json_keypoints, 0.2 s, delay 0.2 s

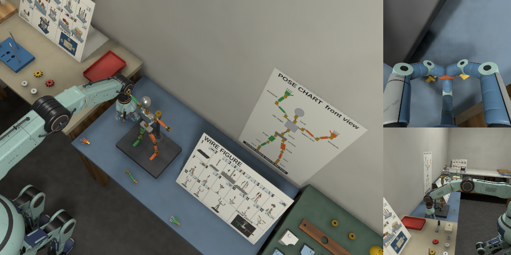R 634 -106 662, -3 -9 -100, -8 99 -9, 8, tips 0 -11 131, 9 2 130, -13 8 132. Base. Camera 63 -682 2192, 41 18 -89, 56 -82 9
{"arm": {"points": [638.2, -95.7, 781.4, 635.5, -120.3, 663.1, 633.3, -92.4, 660.7], "thumb": [0.0, -11.5, 131.3], "index": [9.0, 1.5, 130.3], "middle": [-13.1, 8.3, 131.6]}, "base": [0.0, 0.0, 0.000]}

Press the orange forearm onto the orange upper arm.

{"arm": {"points": [638.3, -95.7, 801.2, 635.3, -116.2, 682.6, 633.8, -96.3, 680.8], "thumb": [0.0, -5.5, 127.0], "index": [-1.2, 3.8, 124.9], "middle": [-1.3, -1.8, 123.2]}, "base": [0.2, 0.0, 0.000]}
